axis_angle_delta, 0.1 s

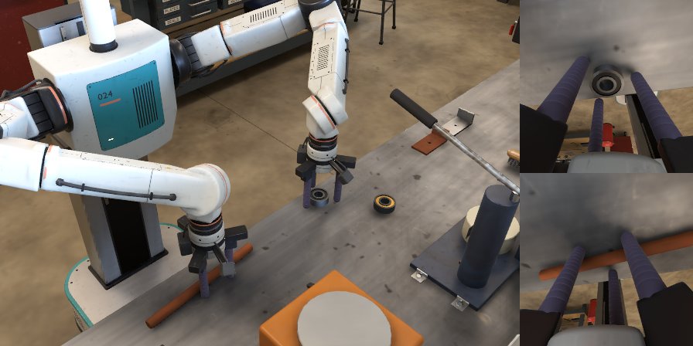R 601 -111 12, 0 0 -100, 57 -82 0, 64. L 572 241 15, 0 1 -100, 6 -100 -1, 74. Camera 1206 -501 865, -59 51 -63, 66 75 -1

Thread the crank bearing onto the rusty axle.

right position: 0.0 -0.1 -0.1; rotation: 0.82 -0.56 0.13 0.1
left position: 0.0 0.0 -0.2; rotation: -0.44 -0.90 -0.02 0.2
